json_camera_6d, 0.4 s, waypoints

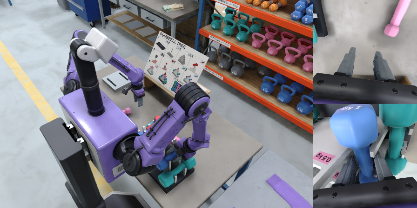R 81 256 1202, -54 48 70, 56 82 -13, 41. L -110 -12 1494, 1 72 69, -50 -59 63, 41. Base. Camera 1181, -1 -72 -70
{"right": {"position": [0.081, 0.256, 1.202], "rotation": [0.636, -0.315, 0.705, 0.556, 0.820, -0.135], "gripper": 0.041}, "left": {"position": [-0.110, -0.012, 1.494], "rotation": [-0.866, 0.353, -0.354, -0.500, -0.595, 0.630], "gripper": 0.041}, "base": [0.000, 0.000, 0.000]}

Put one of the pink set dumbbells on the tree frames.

{"right": {"position": [0.130, 0.226, 1.176], "rotation": [0.573, -0.400, 0.715, 0.629, 0.774, -0.071], "gripper": 0.041}, "left": {"position": [-0.111, -0.012, 1.494], "rotation": [-0.866, 0.354, -0.354, -0.500, -0.595, 0.630], "gripper": 0.041}, "base": [0.000, 0.000, 0.000]}
